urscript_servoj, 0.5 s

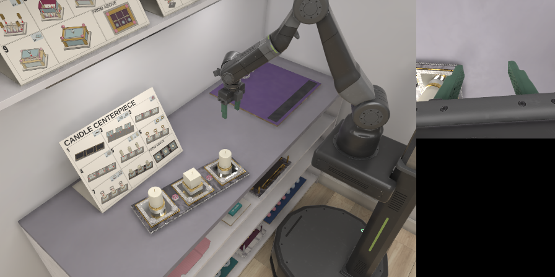R joints -27 44 89 0 48 31, 531 163 160, 0 0 -100, -8 -100 0, 66. Torso joints 537. Base. Camera -153 1124 1107, 47 -56 -68, -77 -64 -1
servoj([-0.4647, 0.7617, 1.5459, 0.0004, 0.8369, 0.5464])
rq_move(103)
set_torso([0.537])
set_base([0.000, 0.000, 0.0000])

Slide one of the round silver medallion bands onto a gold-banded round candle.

servoj([-0.2379, 0.8671, 1.4335, -0.0041, 0.8385, -0.0324])
set_base([0.000, 0.000, -0.0002])
